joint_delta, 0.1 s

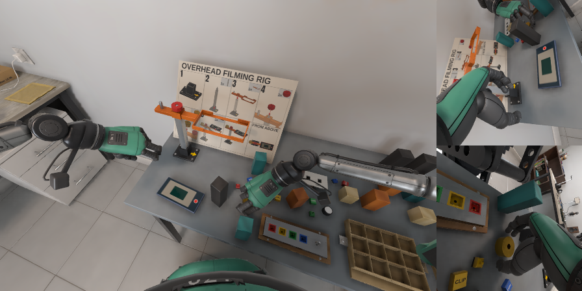R joints 44 65 -74 115 99 -50 -102, 322 -133 21, 28 20 -94, -59 80 0, 57, tips 15 11 124, 24 83 126, 6 83 125, -10 40 66, -21 40 59. L joints 76 75 -89 118 102 -39 -65, 432 181 142, 34 -3 -94, 0 100 -4, 46, tips 15 -16 124, 23 -78 125, 6 -77 125, -10 -40 66, -21 -39 60. Torso joints 285. Base. Head -5 46. Camera 115 -7 564, 63 -6 -78, -9 -100 1

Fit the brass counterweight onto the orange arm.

R498498499498499502498500t500500500i500500500m500500500r500500499l500500500 Lt500500500i500499500m500500500r500500500l500500500
